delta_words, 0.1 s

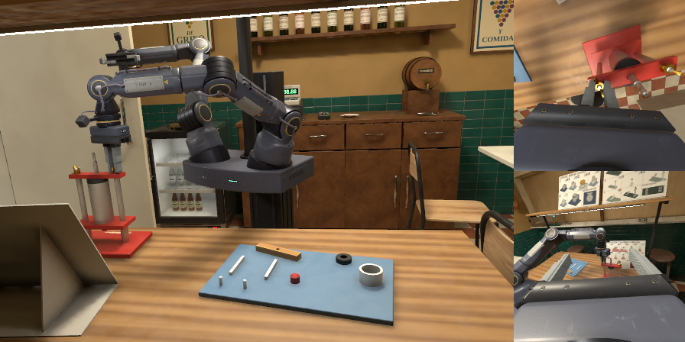R -502 -68 1477, 20 7 -98, -98 3 -20, 110. L -417 244 1072, 0 100 -1, -87 1 49, 15. Base. Camera 491, -1 25 97, 100 5 0

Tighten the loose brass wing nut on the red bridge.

R right 0 tipaway 0 L down 1 cw 3 close 15 B500500500
